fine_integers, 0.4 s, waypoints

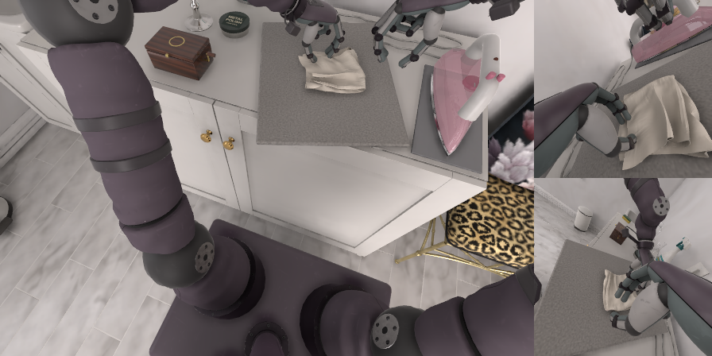R 558 -53 997, 1 5 -100, 15 99 5, 26, tips 15 22 139, 24 62 140, 7 63 140, -9 33 70, -22 32 62. L 648 107 896, 14 -17 -97, -62 75 -22, 26, tips 16 -22 140, 23 -62 141, 6 -63 140, -9 -32 70, -22 -32 63. Camera 32 23 1357, 43 17 -89, 36 -93 0
55839,-5337,99720,2285,31302,833,2586,1503,2161,13941,2362,6231,14048,658,6262,14015,-893,3261,6966,-2234,3204,6232,64812,10667,89569,-10370,28661,-3248,2588,1587,-2153,13960,2347,-6227,14054,621,-6254,14049,-909,-3235,6979,-2230,-3186,6298

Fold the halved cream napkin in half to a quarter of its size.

55832,-5343,99741,2188,31287,771,2613,1505,2174,13945,2384,6235,14065,656,6210,14036,-897,3200,6890,-2238,3207,6235,64977,10532,89392,-10318,28656,-3241,2546,1481,-2209,14024,2362,-6208,14070,617,-6211,14056,-911,-3234,6989,-2232,-3185,6306
